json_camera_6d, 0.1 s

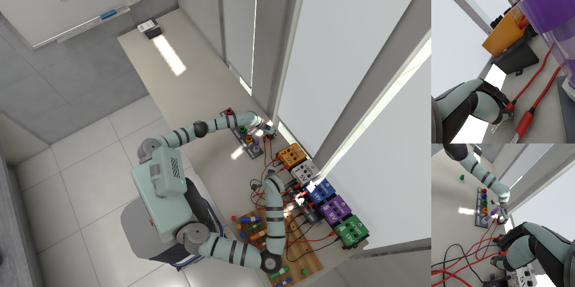R 251 159 1323, 8 42 90, 17 -90 41, 20, tips 13 23 105, 17 55 105, 4 56 105. L 321 -37 1635, 23 46 86, -94 -13 32, 8, tips 13 -29 105, 18 -51 105, 3 -48 105. Base. Camera 1509, -8 -42 -90
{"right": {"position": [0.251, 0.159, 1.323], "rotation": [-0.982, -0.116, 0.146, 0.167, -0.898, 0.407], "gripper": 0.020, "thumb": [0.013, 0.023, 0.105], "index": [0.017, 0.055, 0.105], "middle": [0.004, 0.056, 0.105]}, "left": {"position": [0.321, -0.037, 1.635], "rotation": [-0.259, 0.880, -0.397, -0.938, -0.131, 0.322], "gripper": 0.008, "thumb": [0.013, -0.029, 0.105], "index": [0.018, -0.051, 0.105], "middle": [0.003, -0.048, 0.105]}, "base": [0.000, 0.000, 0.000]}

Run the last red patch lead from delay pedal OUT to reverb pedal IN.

{"right": {"position": [0.250, 0.159, 1.323], "rotation": [-0.982, -0.116, 0.147, 0.167, -0.898, 0.407], "gripper": 0.020, "thumb": [0.013, 0.023, 0.105], "index": [0.018, 0.056, 0.105], "middle": [0.004, 0.056, 0.105]}, "left": {"position": [0.314, -0.063, 1.639], "rotation": [-0.200, 0.891, -0.407, -0.956, -0.086, 0.282], "gripper": 0.000, "thumb": [0.015, -0.048, 0.098], "index": [0.017, -0.039, 0.100], "middle": [0.004, -0.042, 0.102]}, "base": [0.000, 0.000, 0.000]}
